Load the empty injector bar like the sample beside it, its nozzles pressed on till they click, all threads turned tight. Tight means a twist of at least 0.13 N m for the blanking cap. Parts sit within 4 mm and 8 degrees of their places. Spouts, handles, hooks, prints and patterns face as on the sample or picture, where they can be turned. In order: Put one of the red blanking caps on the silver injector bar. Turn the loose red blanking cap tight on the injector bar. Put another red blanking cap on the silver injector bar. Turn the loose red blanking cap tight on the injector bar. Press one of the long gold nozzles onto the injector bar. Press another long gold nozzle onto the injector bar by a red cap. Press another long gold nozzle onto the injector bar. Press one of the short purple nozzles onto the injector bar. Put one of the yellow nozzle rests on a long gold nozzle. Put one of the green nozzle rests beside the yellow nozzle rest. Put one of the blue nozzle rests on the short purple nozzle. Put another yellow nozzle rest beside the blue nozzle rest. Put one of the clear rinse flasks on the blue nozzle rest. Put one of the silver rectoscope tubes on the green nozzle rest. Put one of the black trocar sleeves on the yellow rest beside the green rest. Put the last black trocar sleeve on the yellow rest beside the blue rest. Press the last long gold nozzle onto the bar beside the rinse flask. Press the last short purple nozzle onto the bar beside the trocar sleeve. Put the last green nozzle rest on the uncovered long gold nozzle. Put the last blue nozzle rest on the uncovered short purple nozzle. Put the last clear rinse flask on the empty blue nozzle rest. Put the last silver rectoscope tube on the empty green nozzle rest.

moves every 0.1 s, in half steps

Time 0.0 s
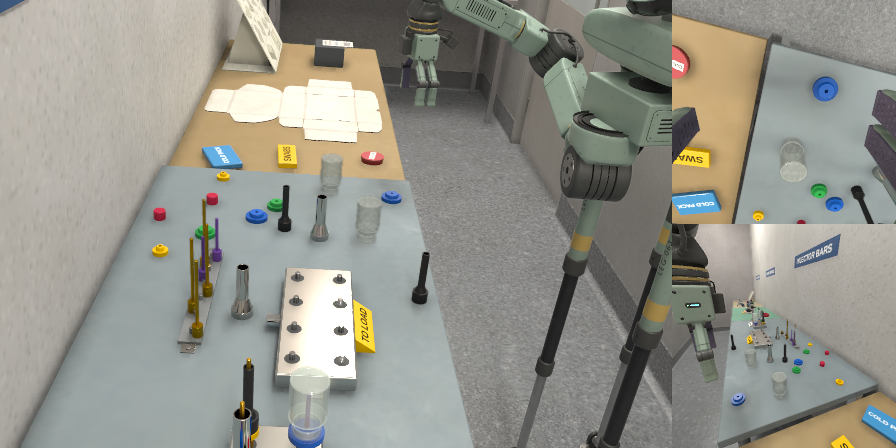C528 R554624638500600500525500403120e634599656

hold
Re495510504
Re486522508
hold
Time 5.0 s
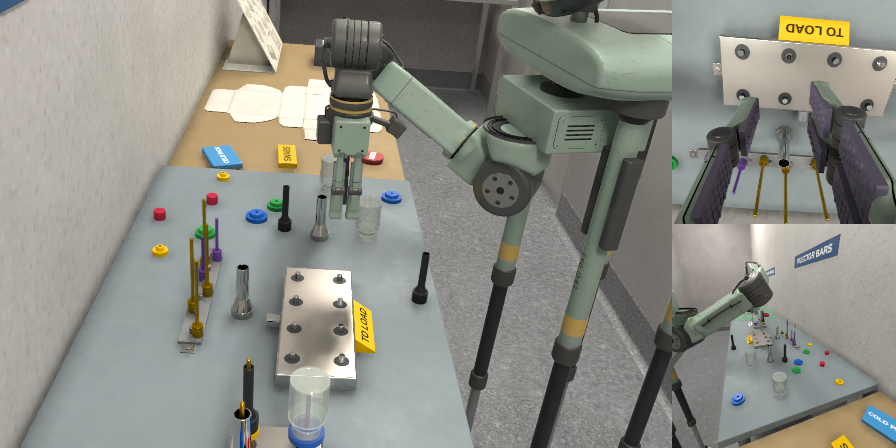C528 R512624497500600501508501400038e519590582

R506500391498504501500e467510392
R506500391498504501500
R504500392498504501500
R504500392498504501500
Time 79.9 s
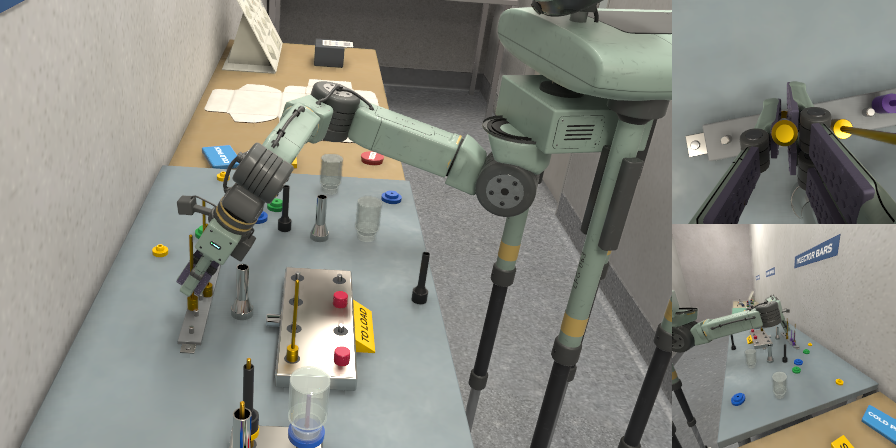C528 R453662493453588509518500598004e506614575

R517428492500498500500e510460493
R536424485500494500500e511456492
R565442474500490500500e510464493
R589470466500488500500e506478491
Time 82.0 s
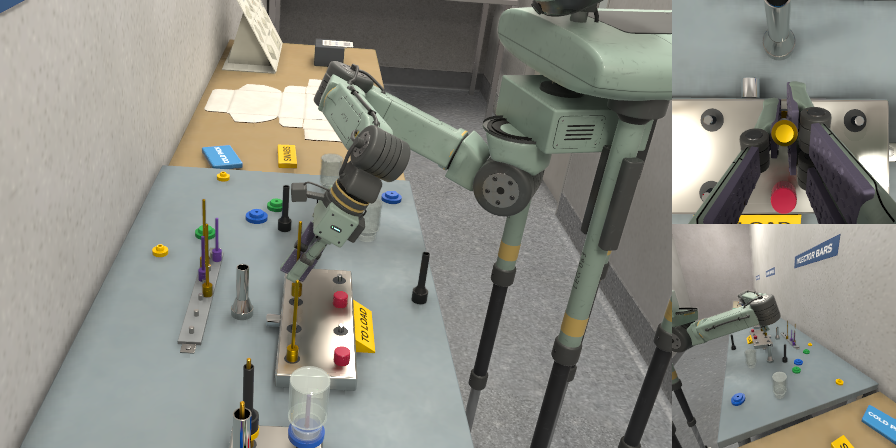C528 R496656498453588500499499600004e512608587

R500510500
R500510500
R500508500
R500508500
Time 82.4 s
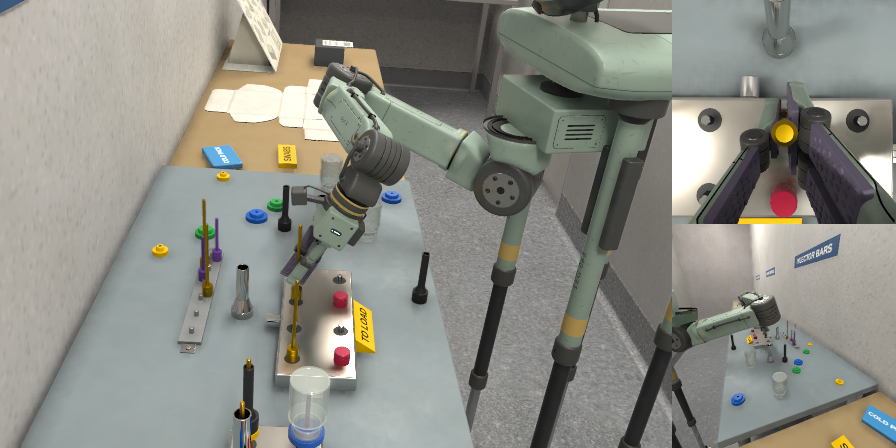C528 R496658498452588500499499600004e512608587

hold
hold
R500508500499500498500
R500512500
R500518500499500496500
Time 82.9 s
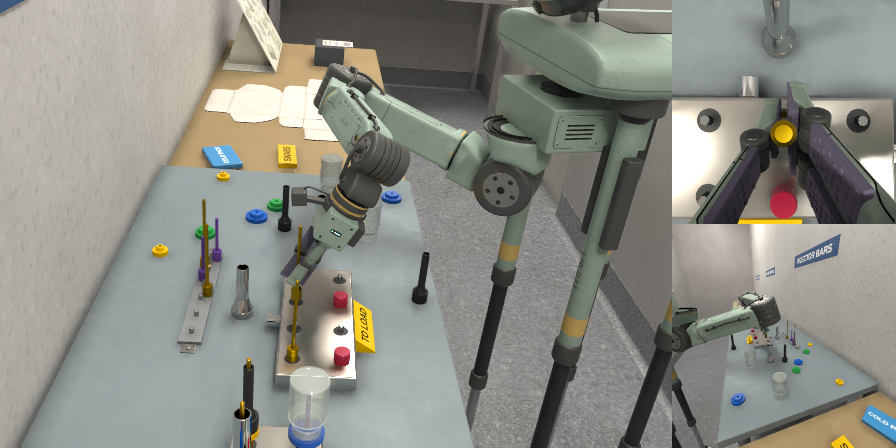C528 R496659498452588500499500600004e512609587

R499522498
R497532500501500494500e497512502
R497540500501500494500e497512502
R498536501
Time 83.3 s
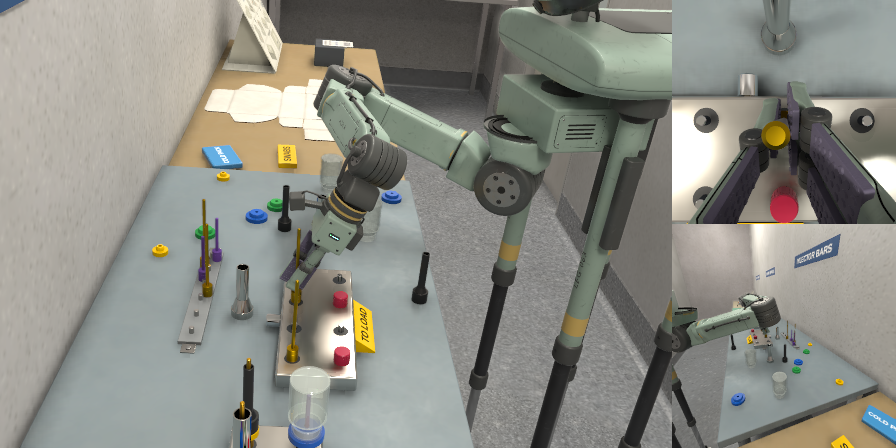C528 R496661498454589500499500600004e511610587

hold
hold
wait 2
R500516500499500498500
R500508500500500500500
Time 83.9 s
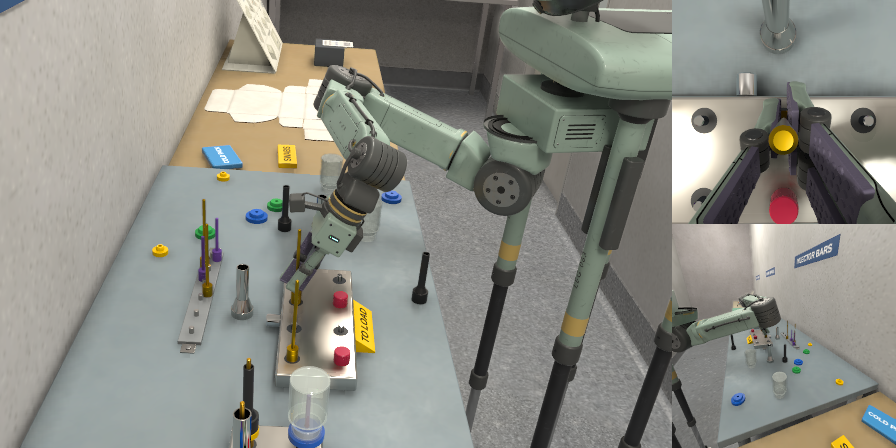C528 R496661498453588499499500600004e511610588

R502502499501500502500
R502498499
hold
hold
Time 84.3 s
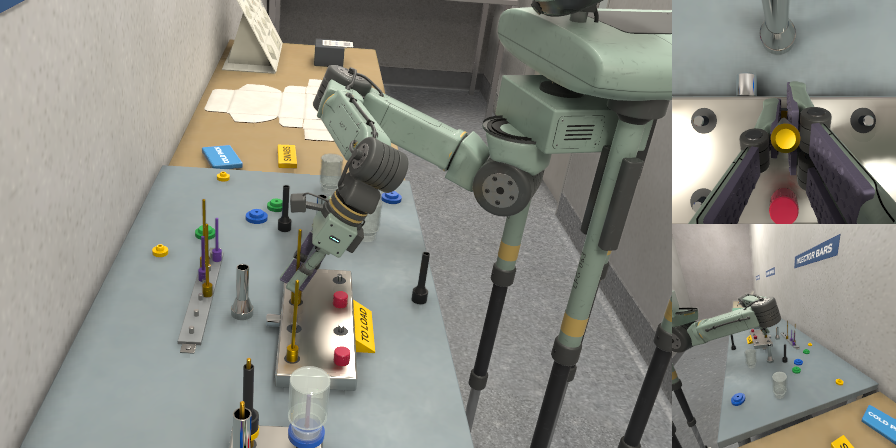C528 R496661498453588500499500600004e511609588

R500498500500500500516
R500500500
hold
hold
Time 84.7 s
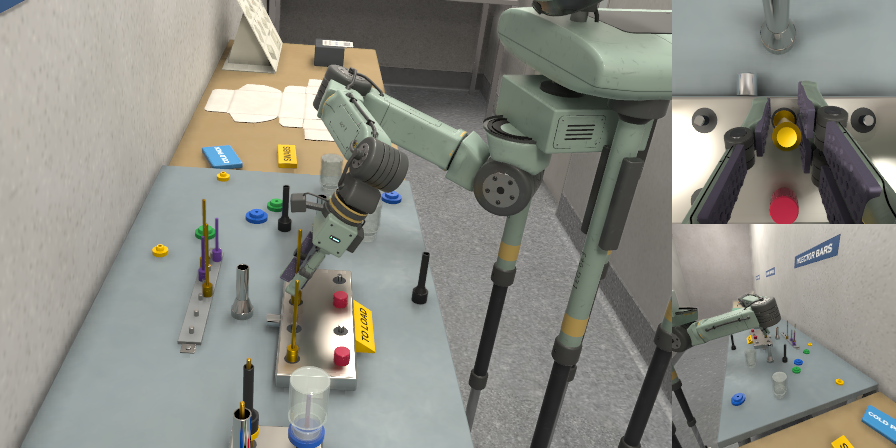C528 R496661498453588500499500600022e511609588

hold
hold
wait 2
R500480500
R500454500
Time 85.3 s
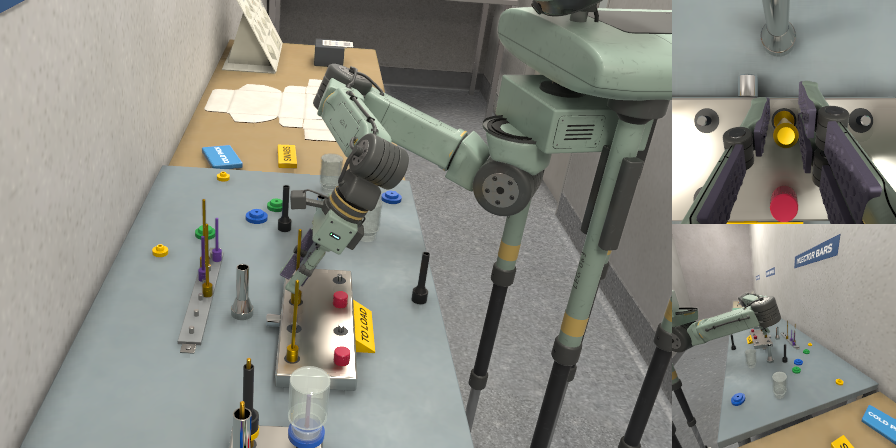C528 R496658498453588500499500600022e512609588

R500430500500502500500
R500418500500504500500e512460493
R493410500500506500500e516454491
R481406504500508500500e516458491
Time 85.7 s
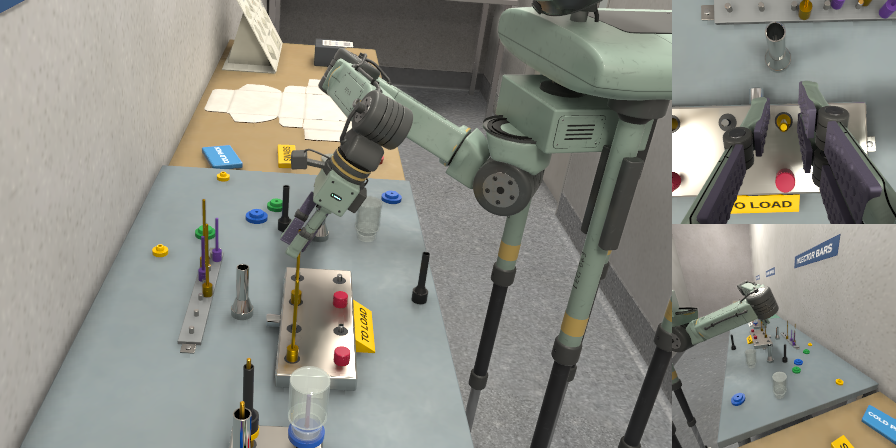C528 R495640498453588501503500600022e514601587

R457416510500510500500e513468490
R435436514500512500500e508478494
R415462516500512500500e502492496
R406482518501512502500e498502494
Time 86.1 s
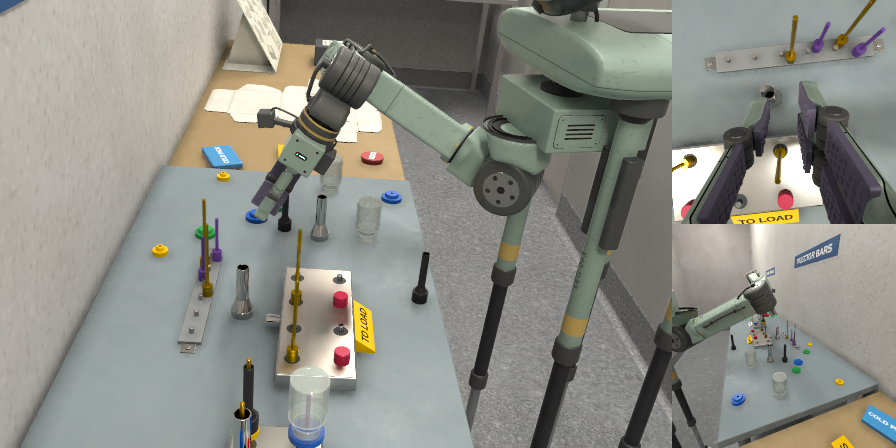C528 R480628501454589505511500599022e516596585

R406498521501510502500e495508494
R407504520501510502500e494510495
R420510517e492510493
R435512514500504503500
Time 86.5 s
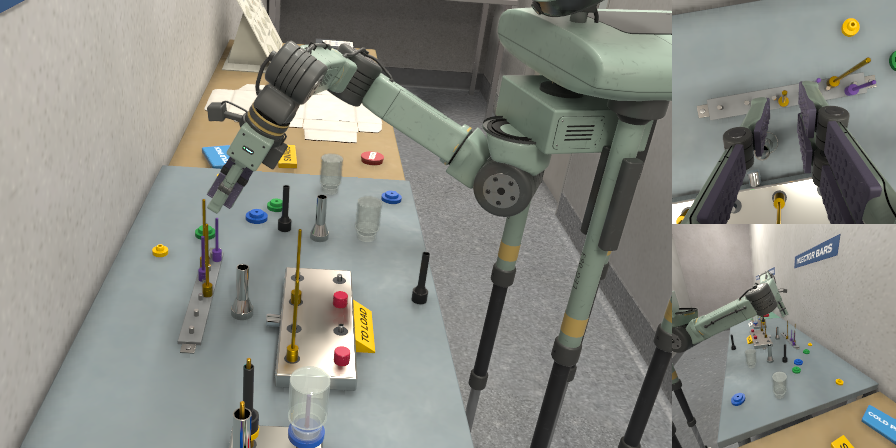C528 R462629505455589509517499599022e515598584

R454518509500504503500
R474522505
R488516501
hold
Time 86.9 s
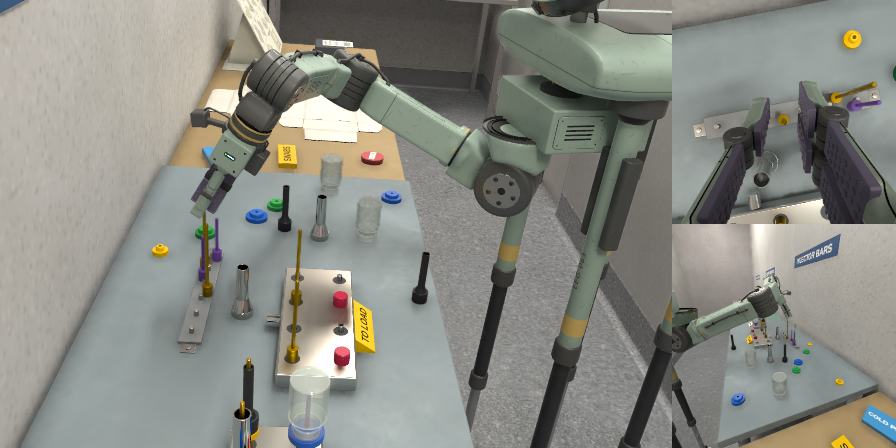C528 R457632506454588509518499598022e513601583

R502502499500500500500
hold
hold
hold
R500520503
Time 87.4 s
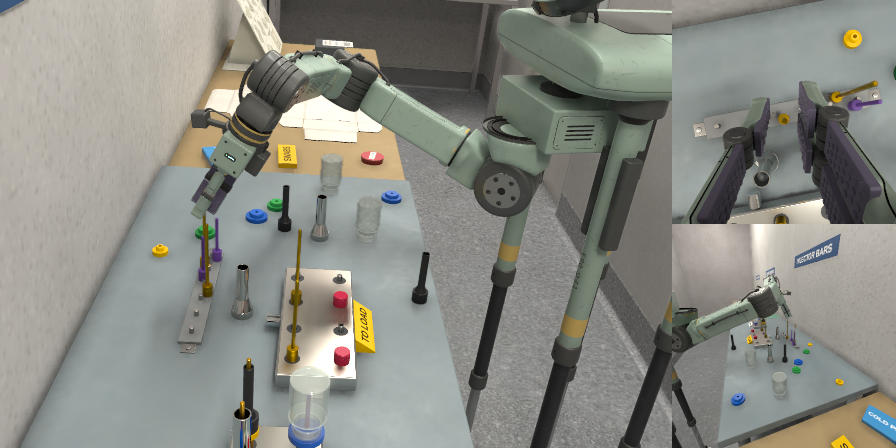C528 R457632506454588509518499598022e513601583

R500544503
R498568501e492528513
R500578500e492532513
R502586499e492536513
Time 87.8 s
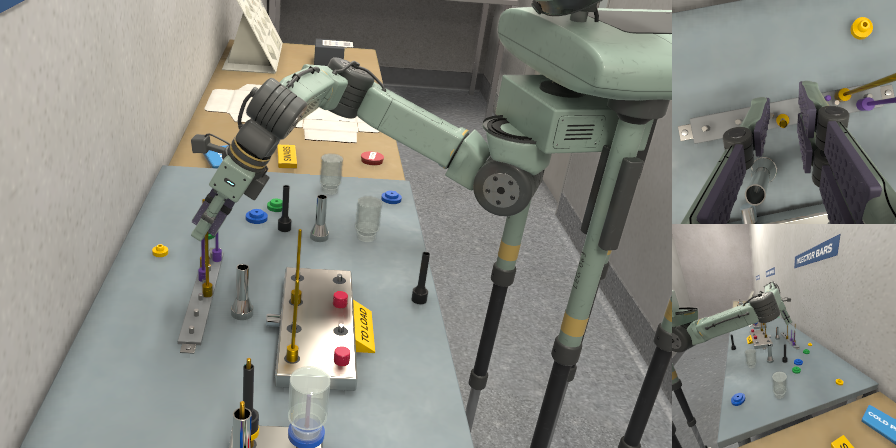C528 R457645506454588509518499598022e512606586

R500584500
R500570500
R501558502
R500544500
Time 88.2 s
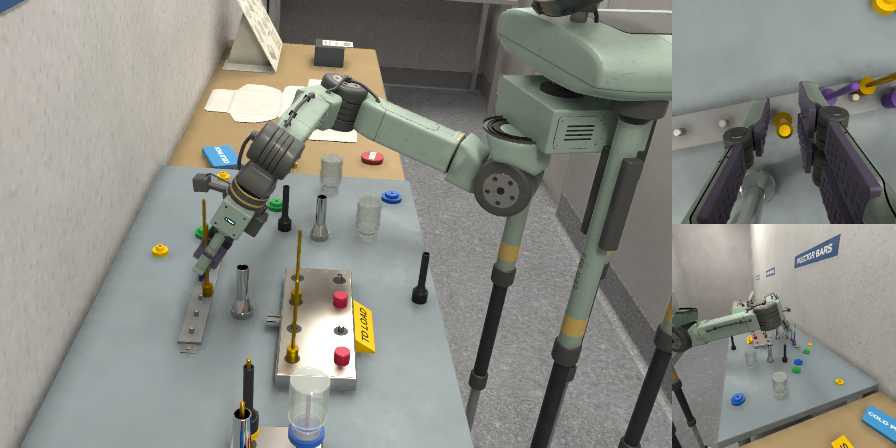C528 R457661506454588509518499598022e510614587

R500530500498500501500
R502516499
hold
hold
